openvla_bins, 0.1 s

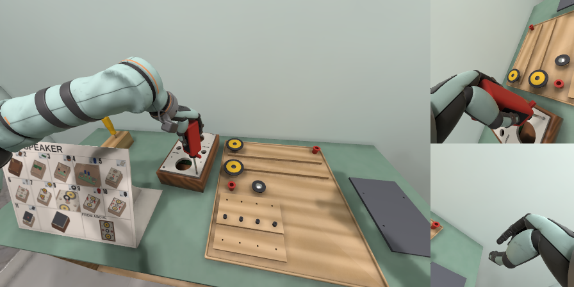R 535 -20 303, 15 48 87, 30 -85 42, 9, tips 13 24 104, 13 55 106, 5 37 62. L -67 -16 429, 0 73 68, -62 54 -57, 36, tips 13 -14 104, 17 -63 105, 3 -63 105. Base. Head 9 29. Camera 522, -4 -74 -67

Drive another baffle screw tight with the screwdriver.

128 128 128 128 128 128 30 128 128 128 128 128 128 128 128 128 128 128 128 128 128 128 66 128 128 128 128 128 128 128 128 128 128 128 128 128 128
